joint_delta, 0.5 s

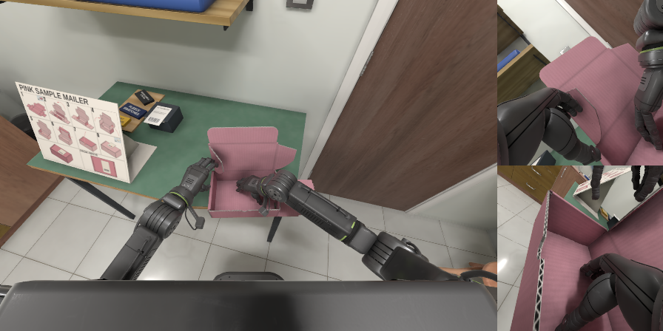R joints 19 24 -53 101 32 -54 -4, 419 -1 793, 3 2 -100, 56 83 3, 81, tips 12 -10 103, 18 88 105, 3 90 106, -10 90 102, -23 88 86. L joints -18 27 -18 128 5 -26 14, 429 117 918, 57 -25 -78, -71 32 -63, 60, tips 13 -2 105, 17 -74 105, 3 -76 105, -11 -76 102, -23 -75 92. Torso joints 780. Base. Head 0 56. Camera 118 0 1438, 56 0 -83, 0 -100 0

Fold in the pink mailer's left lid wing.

R505493494480505493495500t501502501i500502499m501502501r500500500l500500500 L479566513478547602505502t500500500i502495500m500500500r500500500l499497499 T499 B500500500
